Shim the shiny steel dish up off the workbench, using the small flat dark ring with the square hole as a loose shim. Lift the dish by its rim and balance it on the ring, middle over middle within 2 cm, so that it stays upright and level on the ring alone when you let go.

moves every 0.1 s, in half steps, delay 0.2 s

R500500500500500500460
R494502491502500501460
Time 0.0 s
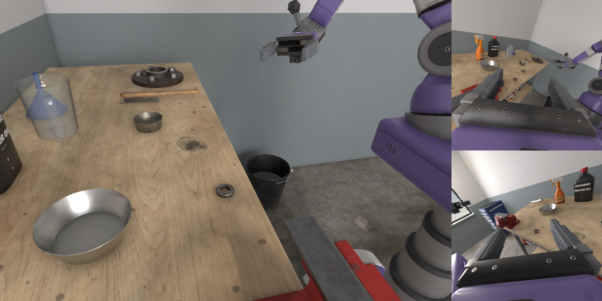C532 R536542425451508413415517550094e600472460 L578520293431507572571487569094e650463293

R483506475506500502460
R468514450512502500460
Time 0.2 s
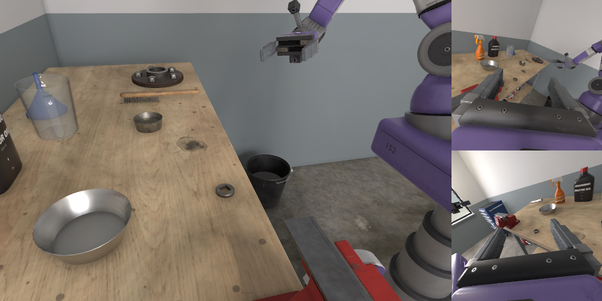C532 R536542424451509413415516550094e600472460 L578520293431507572571487569094e650463293

R455520430516504501460
R446524414521504502472
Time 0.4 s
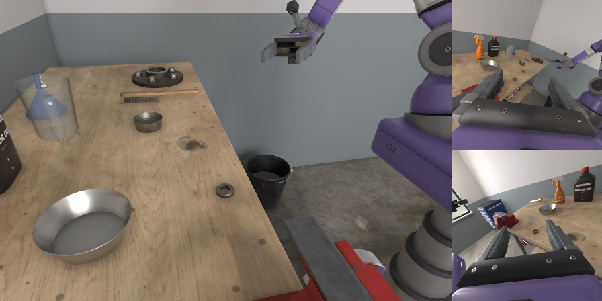C532 R535542422451510413415515550077e600472459 L578520293431507572571487569094e650463293

R442526409522504503500
R439528407522504503500
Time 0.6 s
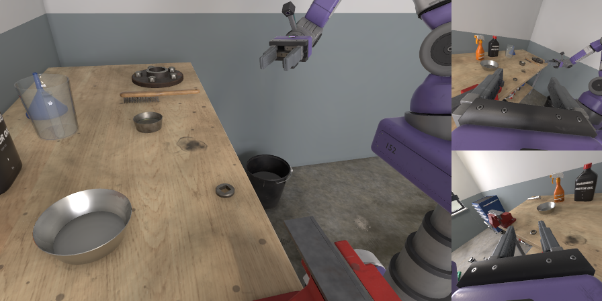C532 R529545413450516415415511552041e598472458 L578520293431507572571487569094e650463294

R439528407523504501500
R439528407523504501500
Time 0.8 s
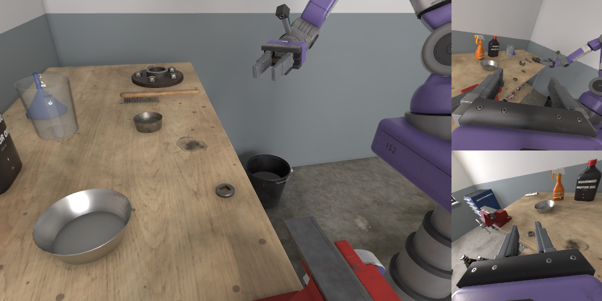C532 R522548403448522417416506554035e595472455 L578520293431507572571487569094e650463294

R439530407522504503500
R438530409522504503500
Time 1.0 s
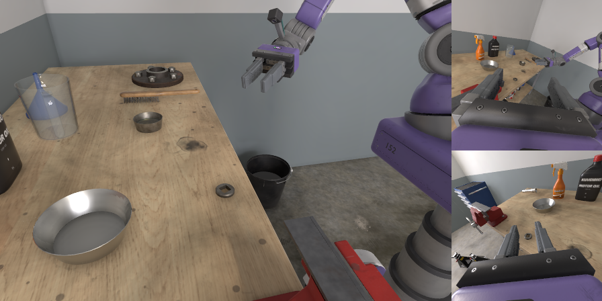C532 R516551393447529420417501555035e590473453 L578520293431507572571487569094e650463294

R437530411524504504500
R437530411524504504500
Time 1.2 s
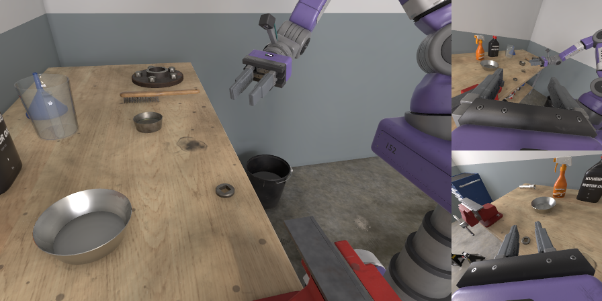C532 R509554383446534423417496556035e585475450 L578520293431507572571487569094e650463294

R437532411523504501500
R436534412523504501500
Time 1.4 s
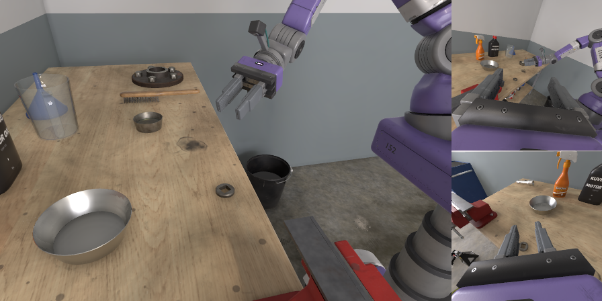C532 R503557373445540427418490556035e579477445 L578520293431507572571487569094e650463294

R434534414522504503500
R434536414522506503500
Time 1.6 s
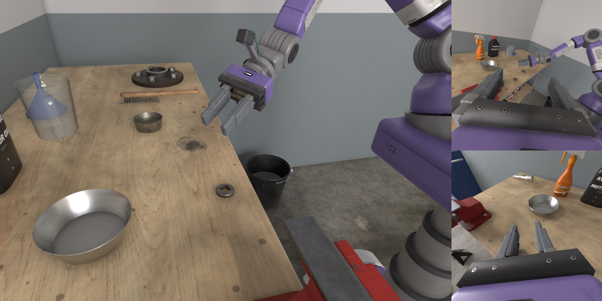C532 R498560366444545430418486556035e573480439 L578520293431507572571487569094e650463294

R433538416524506504500
R432540417524504504500
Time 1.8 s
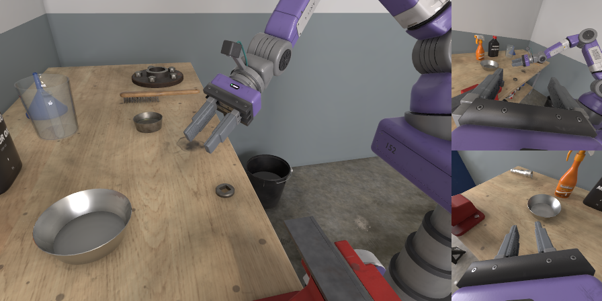C532 R489565354443551435419480555035e567483430 L578520293431507572571487569094e650463294

R432542422522504503500
R439542436519504503500
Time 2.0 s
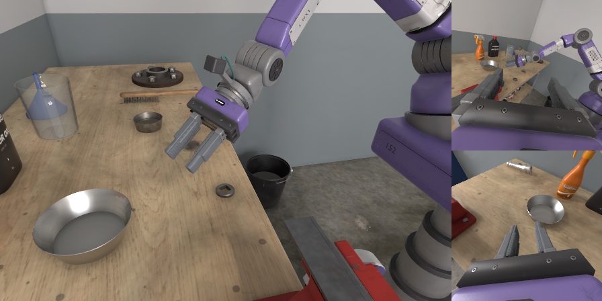C532 R483569345442556441420474555035e563487418 L578520293431507572571487569094e650463294

R448536452517504504500
R463528469512504503500
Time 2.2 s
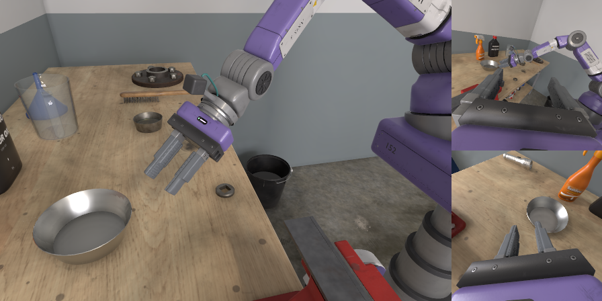C532 R477572339441559445421471554035e560492407 L578520293431507572571487569094e650463294

R477518485506502502500
R487510494
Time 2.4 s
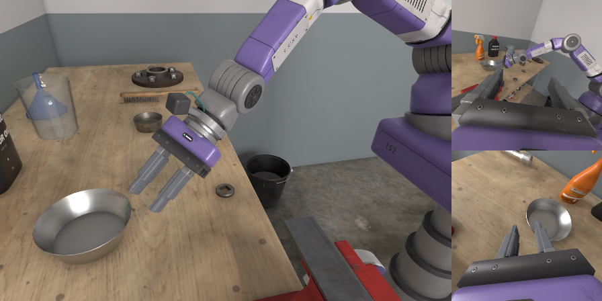C532 R472576333440562449421467552035e558498400 L578520293431507572571487569094e650463294

hold
R498500499502500501500
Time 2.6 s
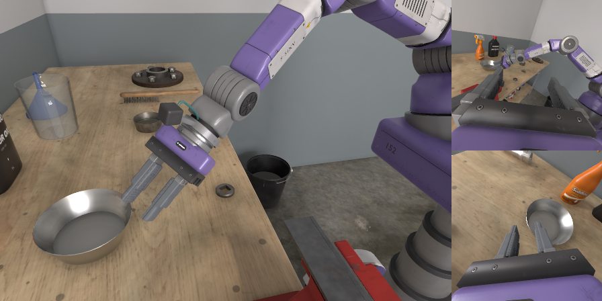C532 R469579331439563451422465552035e557502397 L578520293431507572571487569094e650463294

hold
hold
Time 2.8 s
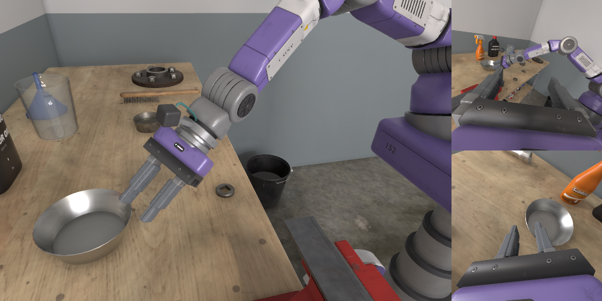C532 R469579331439563451422465552035e556503397 L578520293431507572571487569094e650463293

R494506498
R487514494
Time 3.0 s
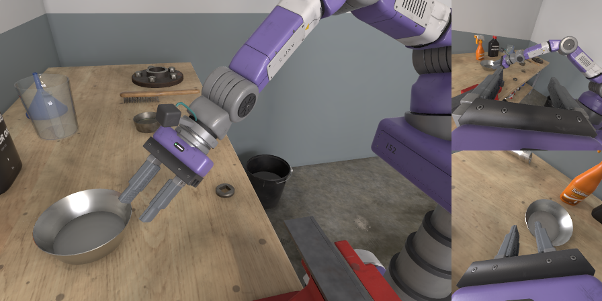C532 R469579331439563452422464552035e556502396 L578520293431507572571487569094e650463293

R478526486
R468536476
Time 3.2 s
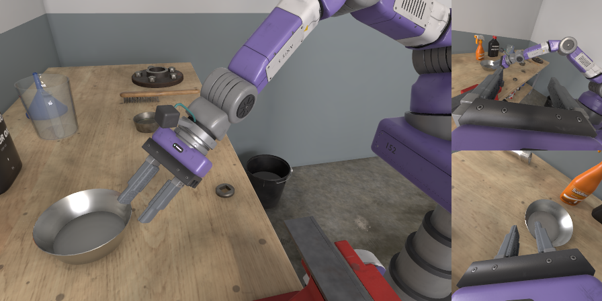C532 R468580330439563452422464552035e556503396 L578520293431507572571487569094e650463293

R464540471
R464536474
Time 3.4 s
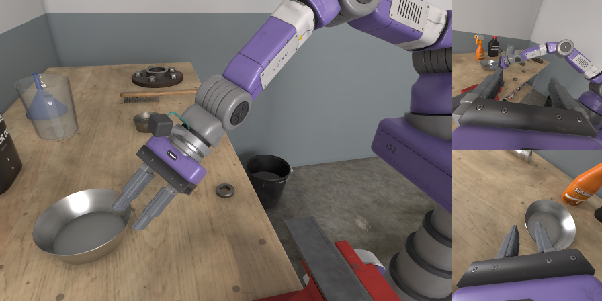C532 R466583328439563452422464552035e555507396 L578520293431507572571487569094e650463293

R471528479
R479520484
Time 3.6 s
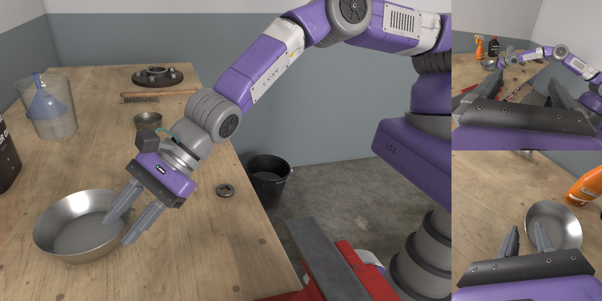C532 R461587325439563452422465552035e552516395 L578520293431507572571487569094e650463294

R488512490
hold
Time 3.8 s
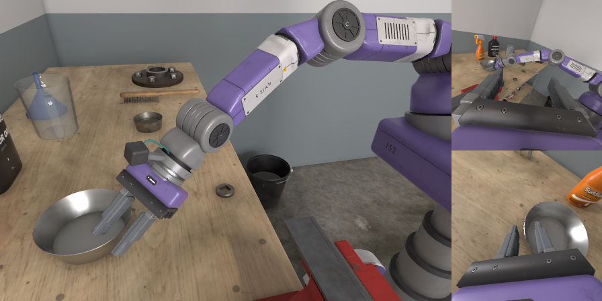C532 R459590323439563452422465552035e551525393 L578520293431507572571487569094e650463294

hold
R500500500500500500465
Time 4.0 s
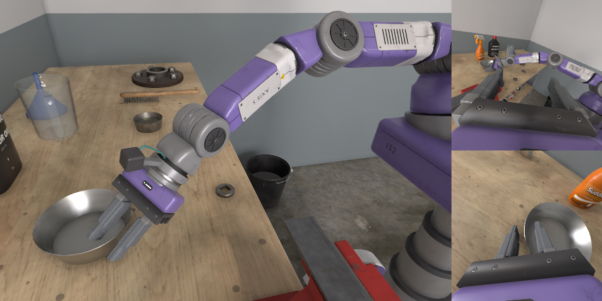C532 R458591322439563452422465552035e551529392 L578520293431507572571487569094e650463294

hold
hold
hold
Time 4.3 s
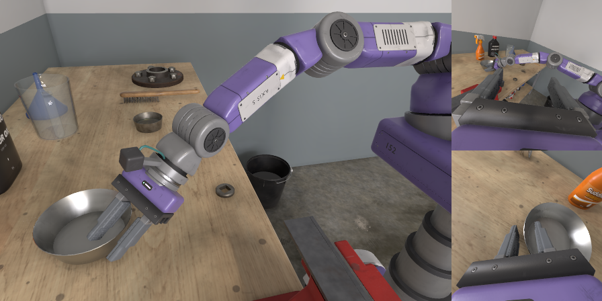C532 R458591323439563452422464552035e551529392 L578520293431507572571487569094e650463293

hold
hold
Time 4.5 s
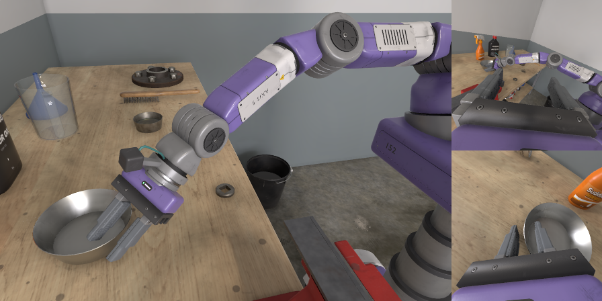C532 R457591322439563452422464552031e551529392 L578520293431507572571487569094e650463293

hold
R500492500
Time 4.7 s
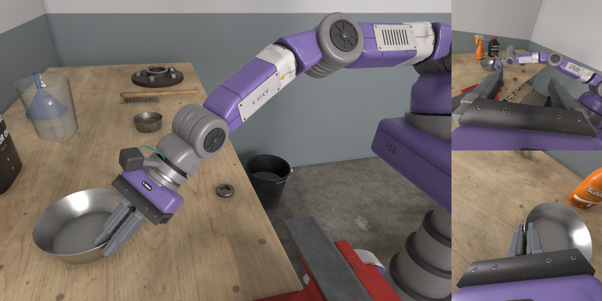C532 R458591322439563452422465552010e551529392 L578520293431507572571487569094e650463293

R502480501
R511464505
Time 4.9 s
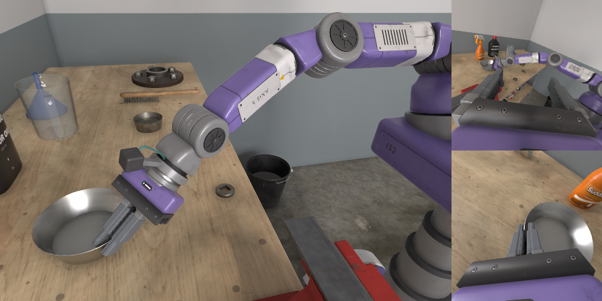C532 R458591322439563452422465552009e551529392 L578520293431507572571487569094e650463293

R523454513
R531458515
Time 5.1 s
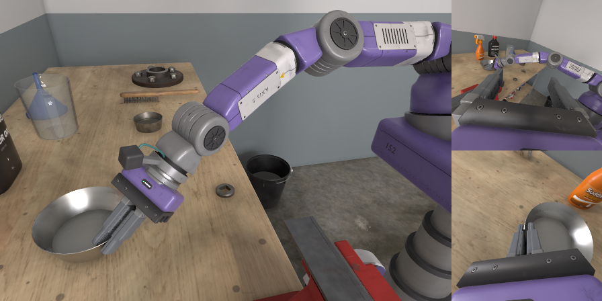C532 R458590322439563452422465552009e551528392 L578520293431507572571487569094e650463293

R528474516500500500500
R519490510
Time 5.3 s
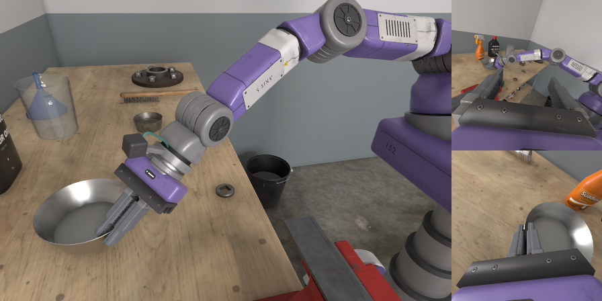C532 R460585324439563452422465552009e552520394 L578520293431507572571487569094e650463293

hold
hold
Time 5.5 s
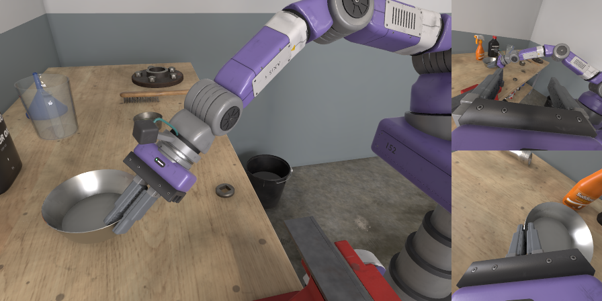C532 R463582325439563452422465552009e553513395 L578520293431507572571487569094e650463293

hold
R514498507
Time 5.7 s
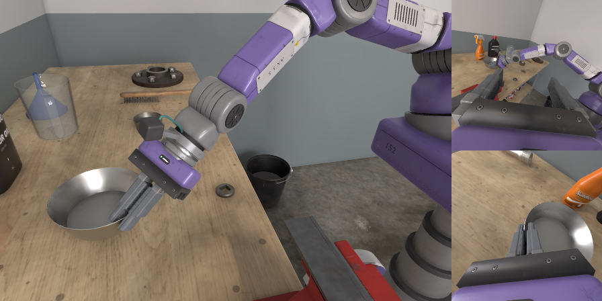C532 R464582326439563452422465552009e553511395 L578520293431507572571487569094e650463293

R531498515
R553496525
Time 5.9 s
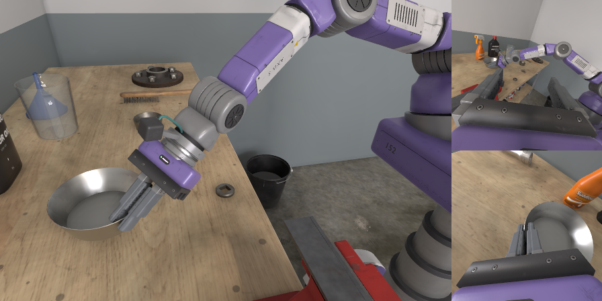C532 R464582326439563452422465552009e553511395 L578520293431507572571487569094e650463293

R570498536e543422478
R581498544e549422480
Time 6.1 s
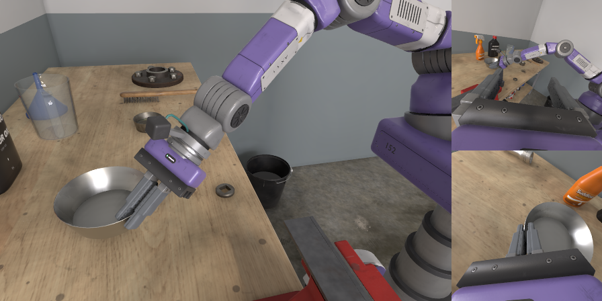C532 R467582327439563451422465552009e555507395 L578520293431507572571487569094e650463293

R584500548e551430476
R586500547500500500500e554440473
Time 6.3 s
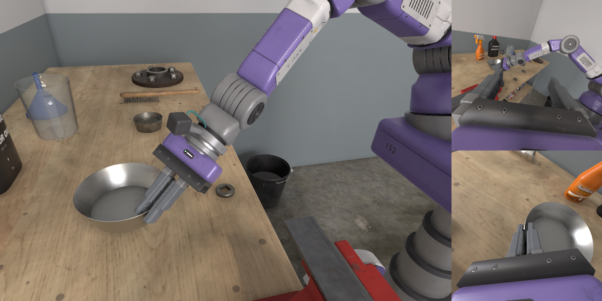C532 R475581331439563451422465552009e560498392 L578520293431507572571487569094e650463293

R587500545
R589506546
